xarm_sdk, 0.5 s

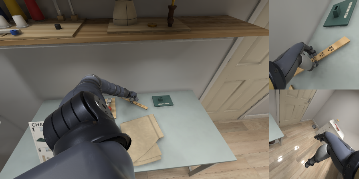R 494 -361 1432, 0 0 -100, 100 0 0, 96, tips 15 -12 123, 21 106 124, 4 106 125, -13 107 122, -28 104 102. L 432 618 773, 0 0 -100, -90 -43 0, 18, tips 15 -30 124, 23 -63 125, 6 -63 125, -9 -40 61, -21 -40 55. Base. Head 57 45. Camera 95 69 1560, 38 60 -70, 84 -54 0
right.set_servo_cartesian([493.9, -361.4, 1431.6, -180.0, 0.0, 90.0])
right.set_gripper_position(850)
right.move_thumb(14.9, -12.0, 123.1)
right.move_index(21.1, 105.7, 124.2)
right.move_middle(3.9, 106.3, 125.3)
right.move_ring(-12.6, 106.7, 121.6)
right.move_little(-28.2, 104.4, 102.2)
left.set_servo_cartesian([432.0, 618.2, 772.8, 180.0, 0.1, -64.3])
left.set_gripper_position(158)
left.move_thumb(14.9, -30.2, 123.7)
left.move_index(23.3, -63.3, 125.2)
left.move_middle(5.6, -63.0, 124.7)
left.move_ring(-9.5, -40.5, 61.3)
left.move_little(-20.6, -39.6, 55.1)
base.move(0.0, 0.0, 0.0)
head.move(57.3, 44.7)

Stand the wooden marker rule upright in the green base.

right.set_servo_cartesian([493.5, -361.5, 1431.8, -180.0, 0.0, 90.0])
left.set_servo_cartesian([471.7, 575.0, 850.9, 179.6, 15.3, -67.4])
left.set_gripper_position(28)
left.move_thumb(18.7, -61.0, 110.0)
left.move_index(20.8, -45.7, 118.4)
left.move_middle(5.3, -47.3, 117.1)
left.move_ring(-10.4, -40.4, 57.4)
left.move_little(-21.0, -40.6, 52.2)
base.move(0.1, 0.0, 0.0)
head.move(57.2, 44.7)
